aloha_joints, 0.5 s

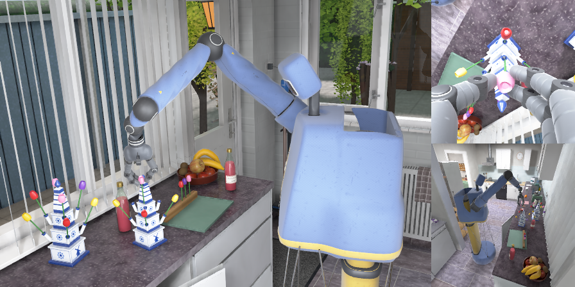R joints 135 -4 -125 95 -70 36 155, 735 83 1294, 11 -29 -95, 93 37 -1, 14, tips 0 -19 176, 15 18 177, -15 17 177. Torso joints 817. Base. Camera -46 1626 1950, 27 -92 -29, -96 -27 -5
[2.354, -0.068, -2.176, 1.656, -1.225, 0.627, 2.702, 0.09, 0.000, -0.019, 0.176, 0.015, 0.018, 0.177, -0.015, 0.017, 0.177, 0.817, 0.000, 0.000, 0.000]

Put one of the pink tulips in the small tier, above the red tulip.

[2.331, -0.061, -2.183, 1.659, -1.220, 0.613, 2.700, 0.00, 0.000, -0.008, 0.171, 0.015, 0.009, 0.174, -0.015, 0.008, 0.174, 0.817, 0.000, 0.000, 0.000]
